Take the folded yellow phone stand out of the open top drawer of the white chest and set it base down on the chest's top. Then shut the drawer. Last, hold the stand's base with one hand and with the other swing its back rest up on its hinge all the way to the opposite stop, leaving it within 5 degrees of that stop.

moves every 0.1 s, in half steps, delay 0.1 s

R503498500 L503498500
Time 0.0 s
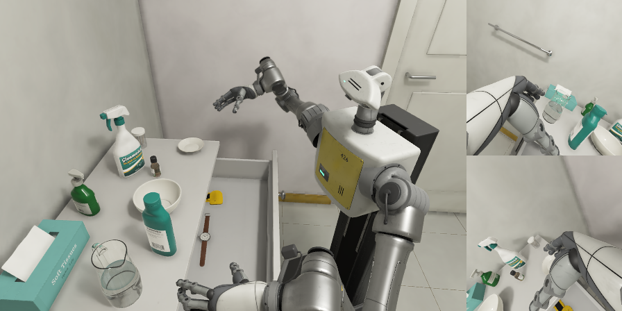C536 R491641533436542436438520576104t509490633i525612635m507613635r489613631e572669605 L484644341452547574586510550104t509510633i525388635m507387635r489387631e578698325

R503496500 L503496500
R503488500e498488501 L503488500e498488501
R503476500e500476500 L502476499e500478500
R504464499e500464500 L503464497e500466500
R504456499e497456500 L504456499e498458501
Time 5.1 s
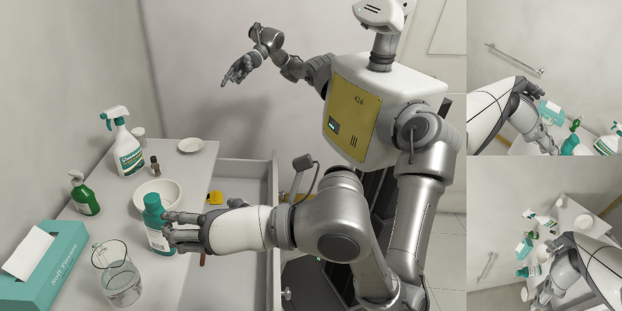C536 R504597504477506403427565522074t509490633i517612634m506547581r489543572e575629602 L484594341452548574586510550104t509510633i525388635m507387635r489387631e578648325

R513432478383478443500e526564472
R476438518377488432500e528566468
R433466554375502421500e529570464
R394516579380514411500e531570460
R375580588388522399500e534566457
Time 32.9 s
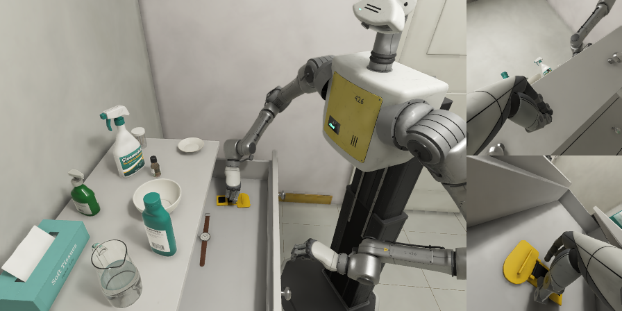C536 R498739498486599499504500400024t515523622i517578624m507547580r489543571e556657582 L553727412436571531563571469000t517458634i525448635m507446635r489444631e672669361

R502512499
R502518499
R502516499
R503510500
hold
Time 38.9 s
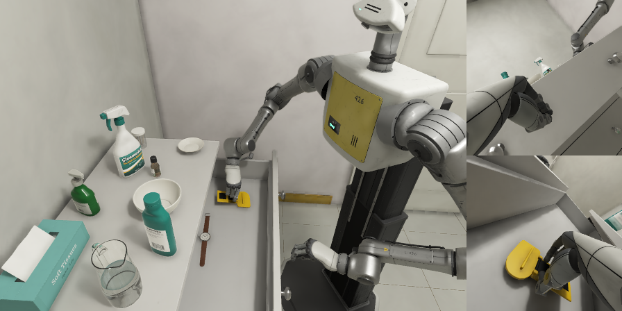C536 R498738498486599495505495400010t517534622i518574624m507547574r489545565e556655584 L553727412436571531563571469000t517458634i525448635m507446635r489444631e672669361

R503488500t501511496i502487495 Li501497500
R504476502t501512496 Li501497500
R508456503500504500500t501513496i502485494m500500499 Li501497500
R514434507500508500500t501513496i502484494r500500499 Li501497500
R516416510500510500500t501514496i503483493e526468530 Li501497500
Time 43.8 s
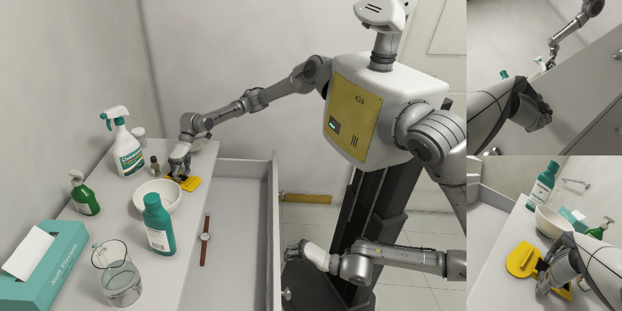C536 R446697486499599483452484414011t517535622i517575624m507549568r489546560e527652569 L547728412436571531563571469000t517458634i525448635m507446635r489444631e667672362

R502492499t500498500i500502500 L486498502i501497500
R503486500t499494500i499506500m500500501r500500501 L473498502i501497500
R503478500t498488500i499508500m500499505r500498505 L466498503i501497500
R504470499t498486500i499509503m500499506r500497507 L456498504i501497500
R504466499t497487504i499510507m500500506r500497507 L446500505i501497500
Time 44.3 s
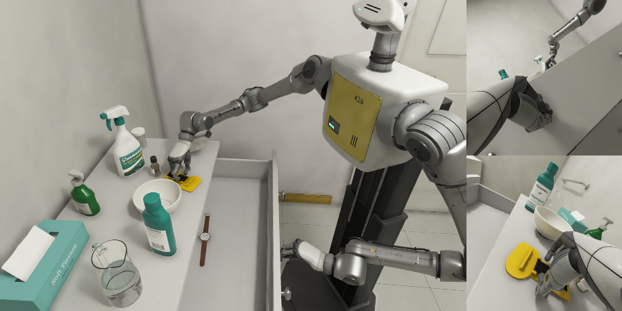C536 R446694486499599483452485414020t516529622i517580624m507549569r489546562e526651570 L542728413436571531563571469000t517458634i525448635m507446635r489448630e664674363

R500470500t498489507i500510509m500500506r500499506 L426502506i501497500
R496482498t497487511i501507508m500499505r500500504 L414500508i500497500
R496492498t498491508i501507505m500499505 L409500508i500497500
Rt498493505i500504502 L409500508i500497500
Rt500499501i500501500r500500501 L412500508i501498500
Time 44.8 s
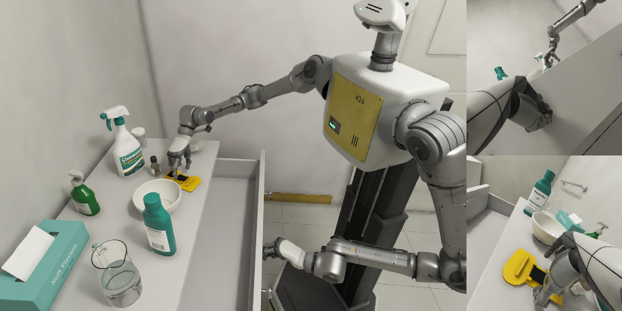C536 R446688485499599483452485414047t512508632i517595635m507547579r489543571e525648571 L525728415436570531563571469000t517458634i525448635m507448634r489450629e650682366

Rt500501500i500498500 L412500508i501498500m500499500
Rt500501500 L412498508
Rt500499500 L412498508i501497500
Rt500499500 L413498507i501497500
L416498507
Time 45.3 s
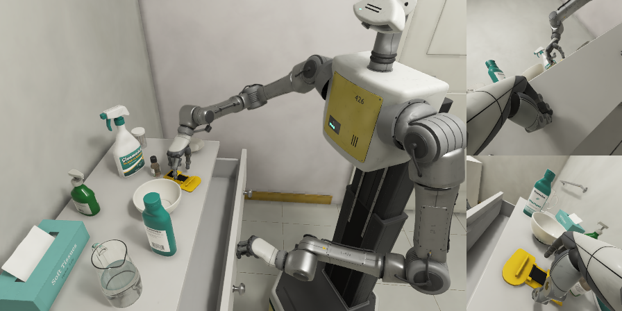C536 R447688486499599483452485414047t512508634i517595635m507547580r489543571e525648571 L503728418436570531563571469000t517458634i525448635m507448634r489450629e630688370

L423498506i500497500
L430498505i500497500
L437498504
L442498503
L449498502
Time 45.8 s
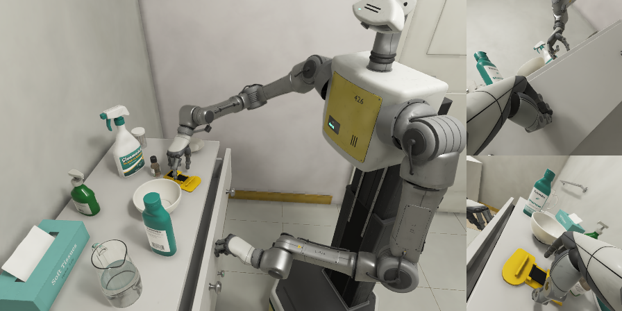C536 R446688486499599483452485414048t511507634i517595635m507547580r489543571e525648571 L484728420436570531563571469000t517458634i525448635m507448634r489450629e612690373

L454498503
R502498499 L460498500
L467498499
L475498498i501497500
L480498499i501497500
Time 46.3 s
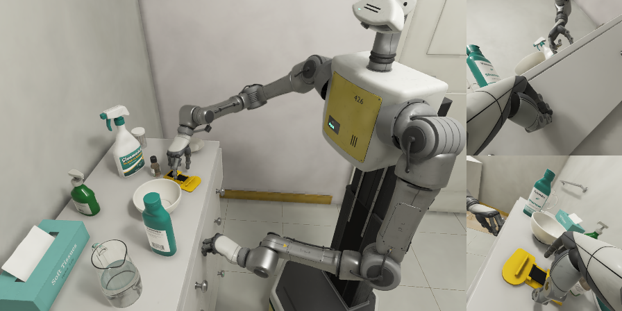C536 R446688486499599483452485414048t511507634i517595635m507547580r489543571e525648571 L473728421436570531563571469000t517458634i525448635m507448634r489450629e602689374

L486498499i501497500
L489496499i501497500
L489496499i501497500
L489498499i501497500
L492498499i501497500
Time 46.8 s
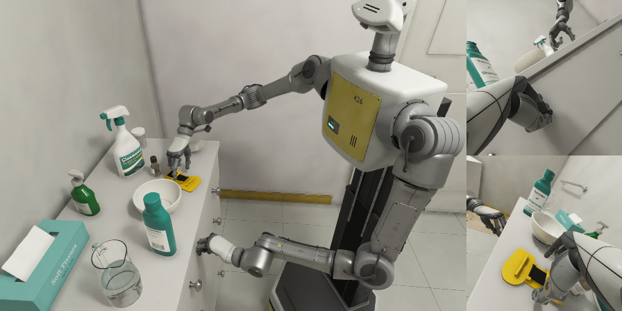C536 R446688486499599483452485414048t511507634i517595635m507547580r489543571e525648571 L469728421436571531563571469000t517458634i525448635m507447634r489447630e598688374

L493498501i501497500
L493498501
L494500500i500497500
Li500497500
hold
Li501498500
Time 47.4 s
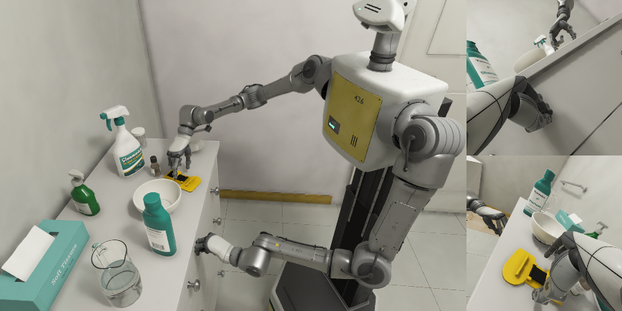C536 R446688486499599483452485414048t511507634i517595635m507547580r489543571e525648571 L468727421436570531563571469000t517458634i525448635m507448634r489449629e596688375

L494500500i501498500
L489500499
L486500499i501497500
Li501497500
L489502499
Li500497500
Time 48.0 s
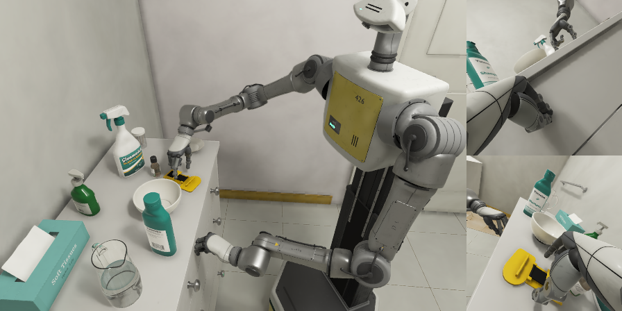C536 R447688486499599483452485414048t511507634i517595635m507547580r489543571e525648571 L467727422436570531563571469000t517459634i525448635m506450633r489452628e595688375

Li500497500
R499500498501500502500 L490502498
L493502498
R494500502505502506500 L504500499i501498500
R488500505512502511500 L521498500
R484498506519502515500 L546490505
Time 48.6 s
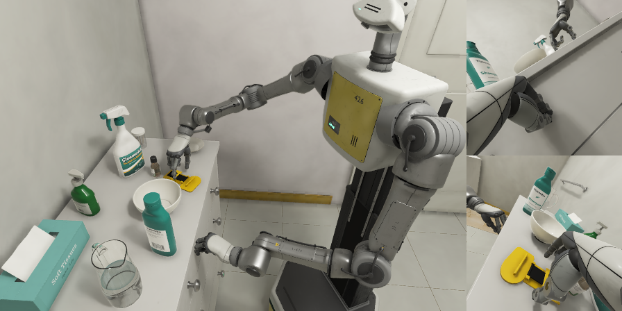C536 R445689486496599486452486414048t511507634i517595635m507547580r489543571e525648571 L468727421436570531563571469000t517459634i525448635m507448634r489449630e596688375

R481498509524504521500 L573480508499502498500
R479496510527504524500 L587472517497502497500
R478498508528504526500 L587464527497502497500
R477500507527504524500 L568454539499502496500
R480502507521504521500 L538444549499502496500e537510555
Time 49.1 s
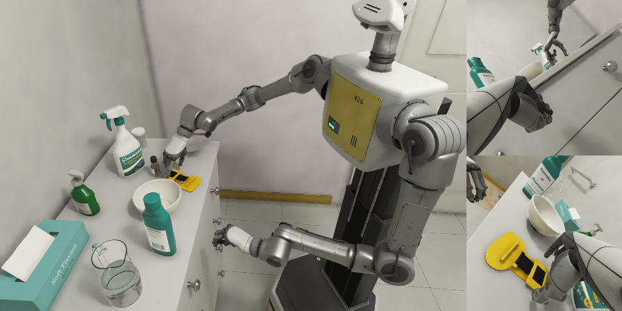C536 R438689490477597509451496413048t511507634i517595635m507547580r489543571e523649568 L487721426438572530565569467000t517458634i525448635m507447634r489445631e615691379

R484500506516502515500 L510432563498504494500e505510570
R493500504509502508500 L490424570498504494500
R497498500504502505500 L478418575499502496500
R502498499 L474416576499502496500
L474418576496504495500e438494551
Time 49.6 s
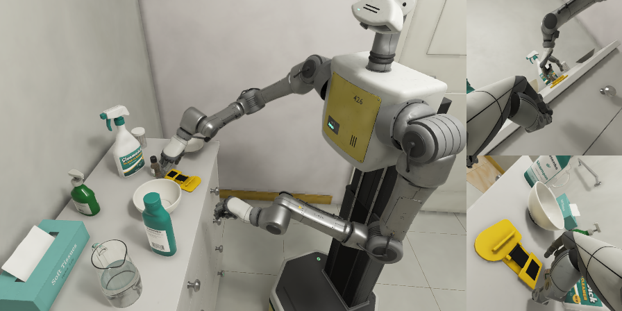C536 R434689491468593519449500414048t511507634i517595635m507547580r489543571e523651566 L486702444442576530567565465000t517458634i525448635m507447634r489445631e616693397

L472420575496504495500e424492519
L464432574499502496500e411488501
L453450571499502496500e400482495
L440468571499504496500e390474490
L427486569499504496500e382464486
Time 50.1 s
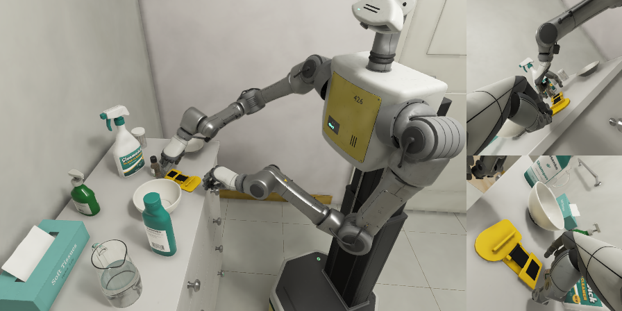C536 R434689491468593519449500414048t511507634i517595635m507547580r489543571e523651566 L476686464447580529569561461000t517458634i525448635m507447634r489445631e596690404

L425500557499502496500e388460487
L434506547497502497500e403458489
L452506534499502498500e428466494
L473502518e455476494
L490500506e476488497
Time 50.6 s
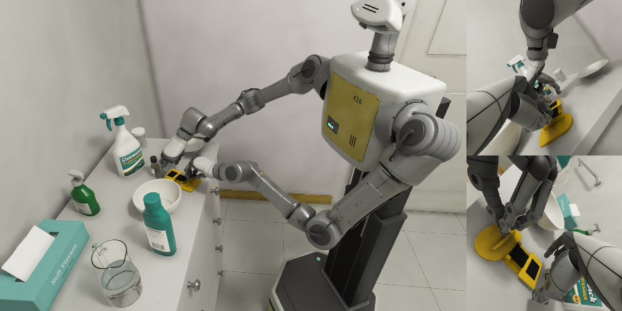C536 R434689491468593519449500414048t511507634i517595635m507547580r489543571e523651566 L459686477451582529571557458000t517458634i525448635m507447634r489445631e570681401

L498498501
hold
Li501497500
hold
hold
R503504497 L503506497i500497500
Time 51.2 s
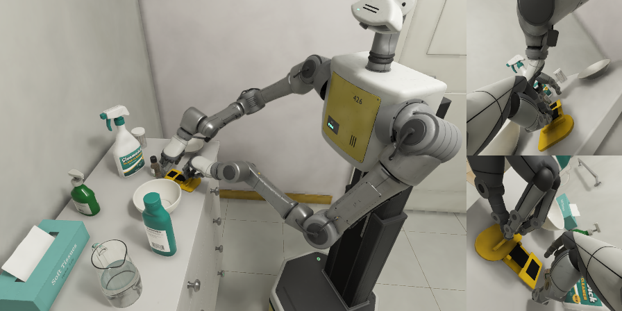C536 R434689492468593519449500414048t511507634i517595635m507547580r489543571e523651566 L457686478450582529571558459000t517458634i525448635m507447634r489445631e568680401

R502510496 L502514496i500497500e494496490
R502520496 L502524496e489494481
R502526496 L502528496e489494481
R503524497 L502526496e492496488
R503516497 L503516497e493496492
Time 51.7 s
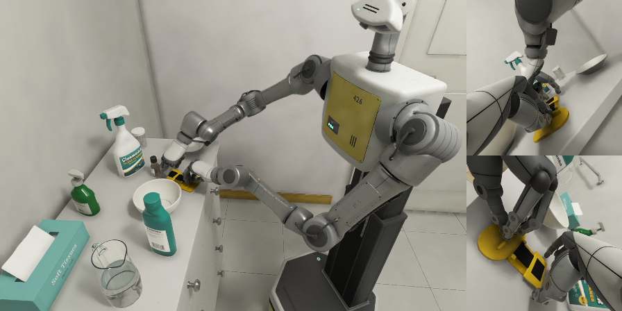C536 R434694491468593519449500414048t511507634i517595635m507547580r489543571e524653565 L457692478450582529571558459000t517458634i525448635m507447634r489445631e567679398

R502508499 L503512497t502490497i500502498m500502499e493496492
R502504499 L503512497t501495499m500503500r500504500e492496494
Lt501495499
hold
Lt501494498i499503498m500500499r500498500
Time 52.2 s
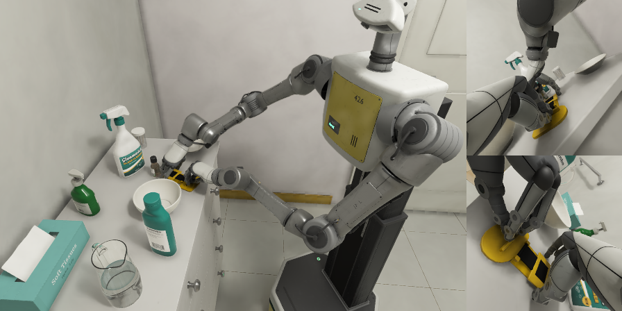C536 R434695491467593518449499414048t511507634i516595635m507547580r489543571e524654564 L458693478450581530570558459000t518456633i525446635m507448635r489448631e566679396

Lt501493498
Rt501502498i501498498 Lt502492498i498504498m499501499
R498504501t501505495i500495495 Lt500494498i498505498m499503499r500503500
R498504501t501505495 Lt500494498
Rt500500501i501493495 Lt500494498
R500500500i501494495 L500512497t500494498
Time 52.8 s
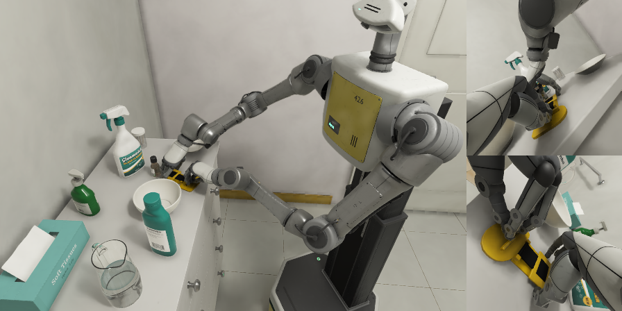C536 R434696491467593518449499414043t512510630i516591631m507547580r489543571e524655564 L458693478450581530570558459000t518455634i525446635m506448635r489448632e566679395

R502500499t500501502i501498500 Lt500494498
Rt502518495i501487500m500500498r500500498 Lt500494498
Rt504533489i503475497m500500496r500500497 Lt500494498
R501502502500500500500t504542485i504465490r500500497 Lt500494498
Rt504539487i505464490m500500497r500500497 Lt500494498
